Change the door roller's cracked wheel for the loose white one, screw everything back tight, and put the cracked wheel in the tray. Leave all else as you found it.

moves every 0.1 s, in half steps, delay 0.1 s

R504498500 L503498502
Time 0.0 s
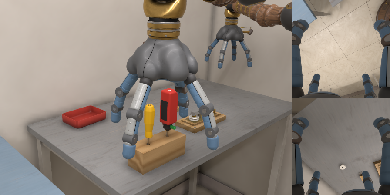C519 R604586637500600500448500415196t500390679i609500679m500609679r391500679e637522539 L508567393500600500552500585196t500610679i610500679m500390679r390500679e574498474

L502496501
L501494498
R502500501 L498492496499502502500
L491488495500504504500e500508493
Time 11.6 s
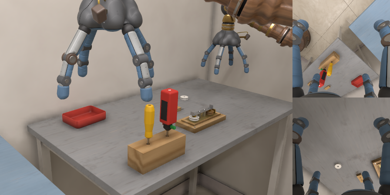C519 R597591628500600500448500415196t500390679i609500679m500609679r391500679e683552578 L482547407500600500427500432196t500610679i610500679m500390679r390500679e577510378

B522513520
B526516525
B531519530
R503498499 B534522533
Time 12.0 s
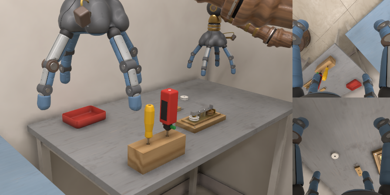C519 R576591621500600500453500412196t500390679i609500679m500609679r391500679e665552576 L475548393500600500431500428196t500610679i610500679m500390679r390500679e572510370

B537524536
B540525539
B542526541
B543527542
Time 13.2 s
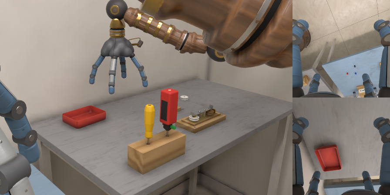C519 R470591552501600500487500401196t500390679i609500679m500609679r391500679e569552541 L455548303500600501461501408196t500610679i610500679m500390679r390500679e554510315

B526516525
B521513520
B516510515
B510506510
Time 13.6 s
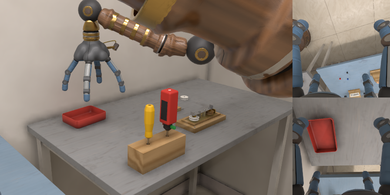C519 R450591532501600500495500400196t500390679i609500679m500609679r391500679e550552529 L455548282500600501468501405196t500610679i610500679m500390679r390500679e553510303

B505503505
hold
hold
hold
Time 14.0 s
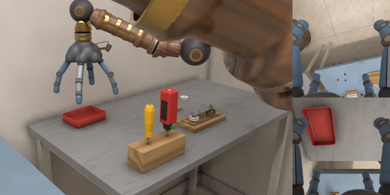C519 R446591527501600500497500400196t500390679i609500679m500609679r391500679e546552526 L455548278500600501470501405196t500610679i610500679m500390679r390500679e552510299

hold
R517502510 L506502517500502500500t500499500i499500500m500501500r501500500e502498497
R534502522500498500500 L514502539t500493500i493500500m500507500r507500500e512500491
R541502529 L518498548500502500500t500488500i488500500m500512500r512500500e518500490
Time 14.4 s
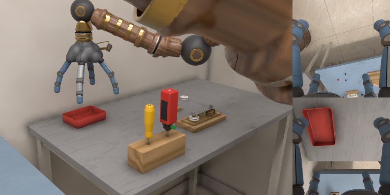C519 R447591528500600500497500400196t500390679i609500679m500609679r391500679e547553526 L455548279500600501469501405196t500609679i610500679m500390679r390500679e553510299

R541500529500498500500e525510521 L519496546500504500500t500489500i489500500m500511500r511500500e515496490
R539502528500498500500e527504546 L518500545t500492500i489500500m500511500r511500500e512496491
R537502528500498500500e528500558 L516502544502502501500t500495500i489500500m500511500r511500500e512494491
R540504530498496499500e532500560 L515504550502504501500t500495500i489500500m500511500r511500500e512492488
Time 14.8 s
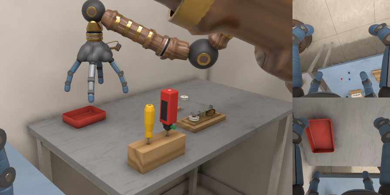C519 R456591534500600501498501400196t500390679i609500679m500609679r391500679e554556531 L459549289500600500467500406172t500596679i595500679m500405679r405500679e558510296

R548504533498496499500e537502559 L518502557t500494500i489500500m500511500r511500500e513488486
R555504537e543502558 L522502562501504498500t500493500i489500500m500511500r511500500e513484486
R558504539498498499500e546502552 L523502564503506499500t500492500i489500500m500511500r511500500e512480484
R561504543498496499500e550502550 L524504570502506501500t500491500i489500500m500511500r511500500e512476484
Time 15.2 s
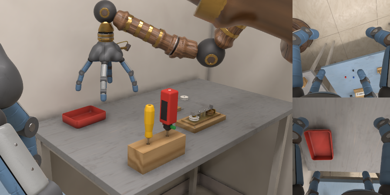C519 R465593540500600501501501400196t500390679i609500679m500609679r391500679e564557544 L462550300500600499465499406150t500588679i581500679m500419679r419500679e563509293

R566506546498496499500e553502547 L527504576502506501500t500491500i488500500m500512500r512500500e510470483
R569506548498496499500e560504544 L529504582503506499500t500491500i488500500m500512500r512500500e504460481
R573506550499494497500e563504539 L528504586503506499500t500491500i488500500m500512500r512500500e499452481
R576506552499494497500e565502536 L527506588501506498500t500491500i488500500m500512500r512500500e492454486
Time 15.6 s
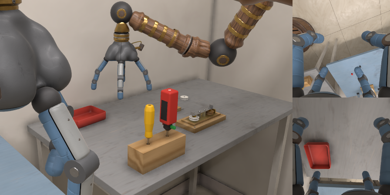C519 R479594549499600500504500400196t500390679i609500679m500609679r391500679e578559553 L467551316500600500460500408124t500577679i567500679m500433679r433500679e566502288

R580506554499496497500e571502530 L530506592501506498500t500489500i488500500m500512500r512500500e487478499
R582508557498496499500e572504524 L531506597503508499500t500488500i487500500m500513500r513500500e483506509
R584508558498494499500e573504517 L532506600502508501500t500488500i487500500m500513500r513500500e479502508
R586506559501494498500e572504512 L533508598502508501500t500487500i487500500m500513500r513500500e471480506
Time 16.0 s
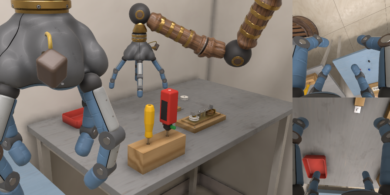C519 R496595560499600500508500400196t500390679i609500679m500609679r391500679e595561558 L474553336500600500456500410096t500563679i552500679m500448679r448500679e565497287

R587506560501496498500e570502506 L533506598503506499500t500487500i489500500m500511500r511500500e466486510
R586506559499496497500 L533506598501506498500t500487500i494500500m500506500r506500500e463506520
R564504545499496497500 L524506574501506498500t500487500i496500500m500504500r504500500e471512518
R532502524 L511502537t500496498i492500497m500508497r508500497
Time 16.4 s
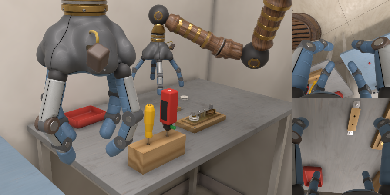C519 R514597573499600500512500401196t500390679i609500679m500609679r391500679e612563559 L481555357500600500452500412066t500546679i539500679m500461679r461500679e559496289

R514500508 L505500512t500499500i499500500m500502500r501500500
R509500505 L503500506t500497499i497500499m500503499r503500499
R509498505 L505500507502502501500t500489497i490500496m500510496r510500496
R510498506 L506500510t500500501i502500500m500498500r498500500
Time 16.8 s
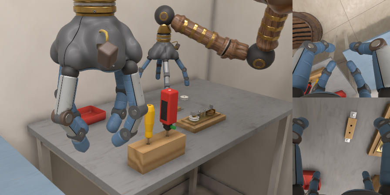C519 R519598576500600500513500401196t500390679i609500679m500609679r391500679e616563558 L482556363500600500450500413056t500540679i535500678m500465678r465500678e557496291

R512500507 L507498511t500501502i505500502r495500502
R512500507500498500500 L506498510t500502502
R510500506 L506500510
R510500506 L506500510m500499501
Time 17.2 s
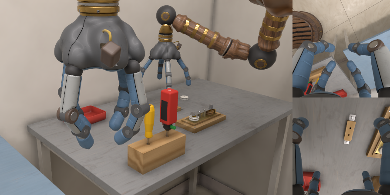C519 R521598577500600500513500401196t500390679i609500679m500609679r391500679e617563558 L483556365500600501450500414054t500537679i536500679m500464678r464500679e556497291

R504498509502498501500e512484528 L506500510500502500500
R494494510504496505500e523454576 L506500510
R496494511e532426607 L506500510
R508498507e532412611 L505498512
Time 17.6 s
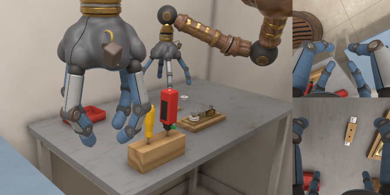C519 R521597579499600502515502401196t500390679i609500679m500609679r391500679e621558565 L484556367500600501449500414054t500537679i537500679m500463679r463500679e555498292

R523502504497502498500e533404605 L505498512
R529504503495502497500e528414586 L506500510
R523502504e518442552 L507500509500502500500
R514500504e511466529 L507502509
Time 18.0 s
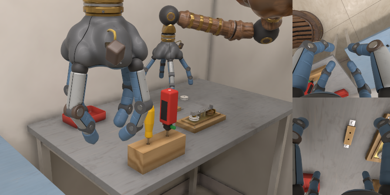C519 R524598580500600502515501401196t500390679i609500679m500609679r391500679e628539587 L484556370500600500449500414054t500537679i537500679m500463679r463500679e554498293

R510498506e507474520 L505500507
R510498506e505476519 L504500509
R514500508e509462528 L507500516
R526502515500498500500e515426550 L513502526500502500500
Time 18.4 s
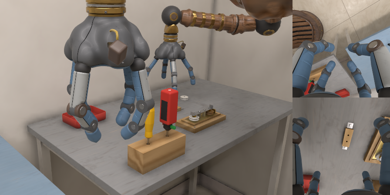C519 R527598582500600501515500401196t500390679i609500679m500609679r391500679e631533592 L485557372500600500448500415054t500537679i537500679m500463679r463500679e553498294

R535500520e518402559 L514502536500504500500
R538500522497498501500e519398555 L515502541
R537500524497498501500e515404546 L515502541500502500500
R540500526e512404539 L515502541500504500500
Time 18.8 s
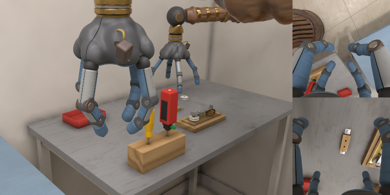C519 R533599585500600501516500401196t500390679i609500679m500609679r391500679e635514603 L488557379500600500447500415054t500537679i537500679m500463679r463500679e550500296

R549502531500496500500e513392538 L518504552500506500500
R558504536e512382535 L524506563
R566502541499496502500e512380528 L525506572500504500500e451482529
R576502549497494501500e511376520 L529508584500506500500e439470536
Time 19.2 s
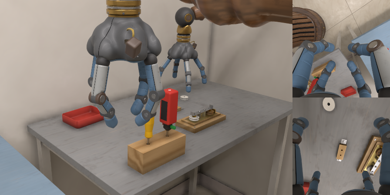C519 R543600592500600501518501402196t500390679i609500679m500609679r391500679e638491611 L491558391500600500444500417054t500537679i537500679m500463679r463500679e543501302

R583504553498494499500e506380513 L532508593500508500500e437490551
R583504553500496500500e503394506 L535508599502508501500e441512565
R574504548500496500500e502414501 L534508601502508501500e441518572
R558502536e498442499 L536510600503508499500e445520579
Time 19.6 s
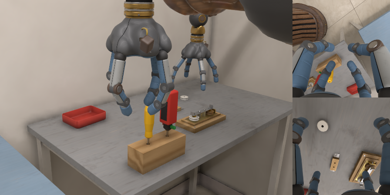C519 R560601603500600500522500402196t500390679i609500679m500609679r391500679e641466614 L498560411500600499440499420054t500537679i537500679m500463679r463500679e530499313

R538500522500498500500e498466499 L536510600501508498500e444516583
R518498508 L534508601500508500500
R506498501 L534508601502508501500
L534508601502508501500
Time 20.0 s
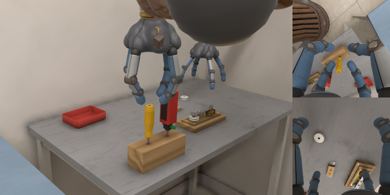C519 R569602609500600500523500403196t500390679i609500679m500609679r391500679e642457614 L505563434500600499435499424054t500537679i537500679m500463679r463500679e517502332

L536508600502508501500
L536510600502506501500
L535510599503506499500e471506601
L533508594503508499500
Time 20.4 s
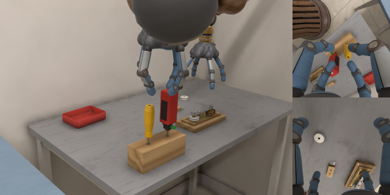C519 R568602610500600500523500403196t500390679i609500679m500609679r391500679e642457614 L512565457500600499431499427054t500537679i537500679m500463679r463500679e509505354

L530506583502508501500
L524504563
L514502539502502501500
L507500516
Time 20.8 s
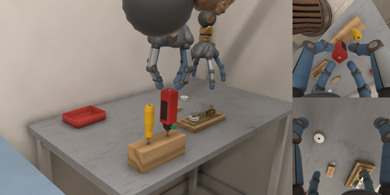C519 R568602610500600500523500403196t500390679i609500679m500609679r391500679e642457614 L518567475500600499428499431054t500537679i537500679m500463679r463500679e505506373

hold
hold
hold
hold
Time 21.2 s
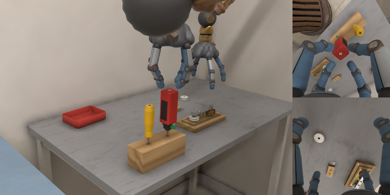C519 R568602609500600500523500403196t500390679i609500679m500609679r391500679e642457614 L519567477500600500428500431054t500537679i537500679m500463679r463500679e505506375

hold
R502498497 L504498498
R503498495 L505498496
R503498495
hold
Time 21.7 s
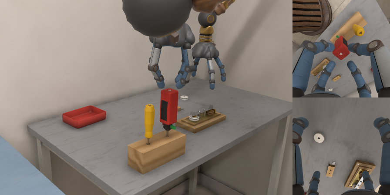C519 R569602609500600500523500403196t500390679i609500679m500609679r391500679e642457614 L519567477500600500428500431054t500537679i537500679m500463679r463500679e505506375

hold
L503500499
L503506506
L503514511500502500500
L504524509
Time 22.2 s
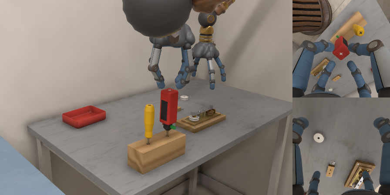C519 R569602609500600500523500403196t500390679i609500679m500609679r391500679e642457614 L519567478500600500428500431054t500537679i537500679m500463679r463500679e505507375

L502532504
L503544499502500501500
L502552497
L502556497e510520499
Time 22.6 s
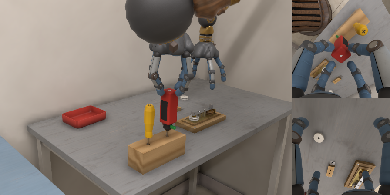C519 R569602609500600500523500403196t500390679i609500679m500609679r391500679e642457614 L519575480500600500427500432054t500537679i537500679m500463679r463500679e507510376

L504554498e509518501
L503542499
L502528497
L501512498
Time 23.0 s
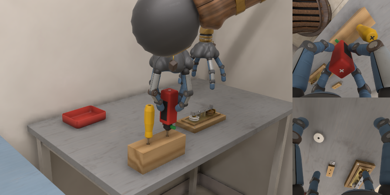C519 R569602609500600500523500403196t500390679i609500679m500609679r391500679e642457614 L520586480500600500427500432054t500537679i537500679m500463679r463500679e509515376

hold
hold
hold
L502500497t500494500i495500500m500505500r506500500
hold
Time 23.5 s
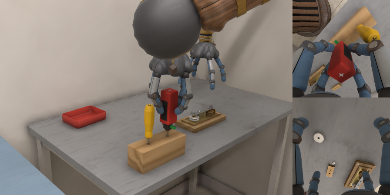C519 R569602609500600500523500403196t500390679i609500679m500609679r391500679e642457614 L519588480500600500427500432054t500537679i537500679m500463679r463500679e509515376

Lt500494500i494500500m500506500r506500500
L502498497t500494500i494500500m500506500r506500500
Lt500494500i494500500m500506500r506500500
Lt500499499i494500499m500501499r501500499
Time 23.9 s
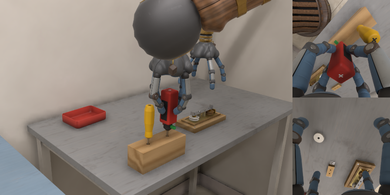C519 R569602609500600500523500403196t500390679i609500679m500609679r391500679e642457614 L519588479500600500427500432040t500529679i531500679m500469679r470500679e509516375

Lt500495497i493500497m500508496r508500496
Lt500486493i482500491m500520490r520500490
Lt500482491i477500487m500525487r525500487
Lm500524488
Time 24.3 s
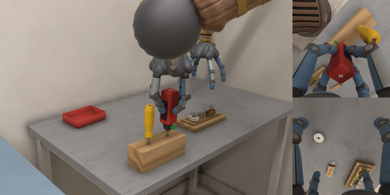C519 R569602609500600500523500403196t500390679i609500679m500609679r391500679e642457614 L519588479500600500427500432037t500527679i528500679m500471679r471500679e509516375

Lt500484492
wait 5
L502496497
hold
hold
L502482497
L502464497
L501444498
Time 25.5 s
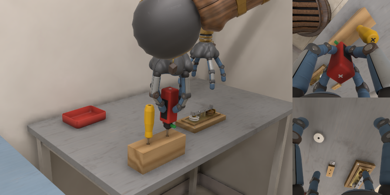C519 R569602609500600500523500403196t500390679i609500679m500609679r391500679e642457614 L519586479500600500427500432036t500527679i527500679m500471679r472500679e509515375

L501428498t500483491i476500487m499525487r525501487
L504426498t500481490i474500485m499528485r528501485
L504438500t500479489i471500483m500531483r531501483e484468511
L507456511t500478488i469500482m500532482r532500481
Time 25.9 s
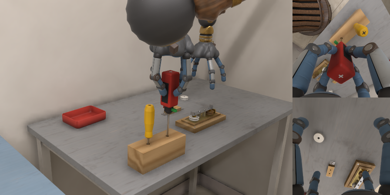C519 R569602609500600500523500403196t500390679i609500679m500609679r391500679e642457614 L520572479500600500427500432036t500527679i527500679m500472679r472500679e507510375

L515470522
L520482533
L524492535
L524496535
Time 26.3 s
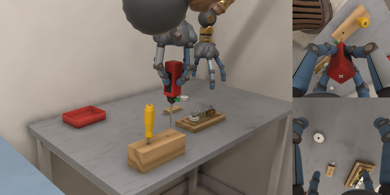C519 R569602609500600500523500403196t500390679i609500679m500609679r391500679e642457614 L522567485500600500427500432036t500527679i527500679m500472679r472500679e505506382

L524496535
L524498535
L523500536
L530500548e504496560
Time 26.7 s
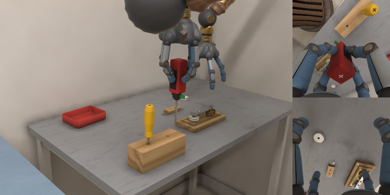C519 R569602609500600500523500403196t500390679i609500679m500609679r391500679e642457614 L527567493500600500427500432036t500527679i527500679m500472679r472500679e505507391

L539500564e507494576
L547502578e514496591
L552502589e522498601
L556502595e526494606
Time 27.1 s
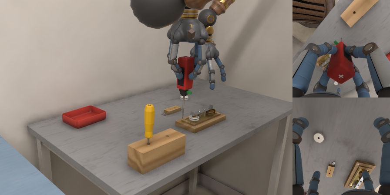C519 R569602609500600500523500403196t500390679i609500679m500609679r391500679e642457614 L536568509500600499427499432036t500527679i527500679m500472679r472500679e507506406

L555504592e532494604
L549502579e532494588
L540500565503500499500e529494573
L531500550e526494559
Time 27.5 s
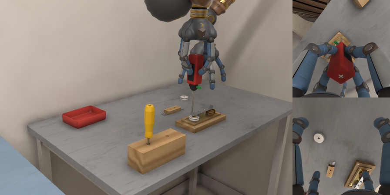C519 R569602609500600500523500403196t500390679i609500679m500609679r391500679e642456614 L547570528500600499427499432036t500527679i527500679m500472679r472500679e513505427

L525500540
L523498536
L523500536
L523504536
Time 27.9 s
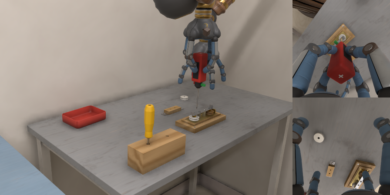C519 R569602609500600500523500403196t500390679i609500679m500609679r391500679e642456614 L552570538501600499427500432036t500527679i527500679m500472679r472500679e518504438

L522508534
L519512527500500500500
L514514520
L508508510
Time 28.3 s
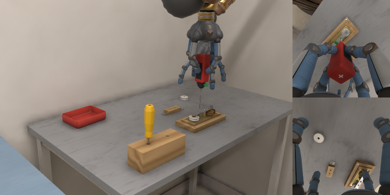C519 R569602609500600500523500403196t500390679i609500679m500609679r391500679e642456614 L556573545501600499427500432036t500527679i527500679m500472679r472500679e523505445

hold
hold
hold
L501502498
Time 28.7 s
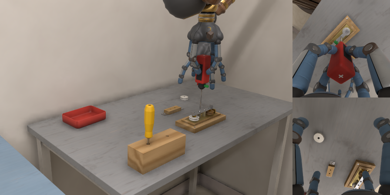C519 R569602609500600500523500403196t500390679i609500679m500609679r391500679e642456614 L556574546501600499427500432036t500527679i527500679m500472679r472500679e524505447

L498506499
hold
hold
hold
L502500497
